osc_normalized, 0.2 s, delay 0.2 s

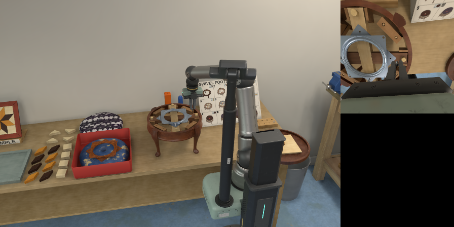R 479 183 250, 0 0 -100, -1 -100 0, 8. Base. Camera -1092 526 1224, 84 -11 -53, -16 -99 -5

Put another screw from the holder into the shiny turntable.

[-0.003, 0.011, -0.035, 0.000, 0.000, 0.000, 1.00, 0.000, 0.000, 0.000]
